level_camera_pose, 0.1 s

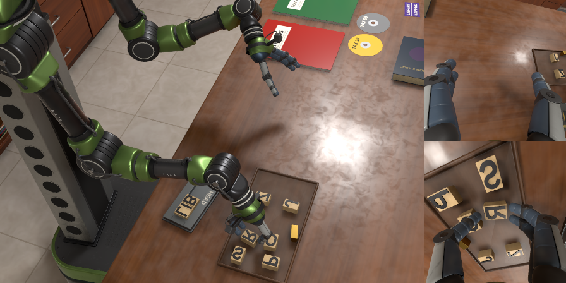R -12 1317 791, 0 100 0, -81 0 58, 47, tips 0 -33 145, 12 32 146, -12 32 147. L 117 1194 1254, 59 68 -42, -47 -13 -87, 126, tips 0 75 145, 12 -74 147, -12 -74 147. Base. Camera 1359, -7 76 65, 100 9 0
R497829448500600500419500558047t500500500i500500500m500500500 L529798563559568458453487413126t500500500i500500500m500500500 B500500500

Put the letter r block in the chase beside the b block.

R497832448500600500419500558042t500504500i500496500m500496500
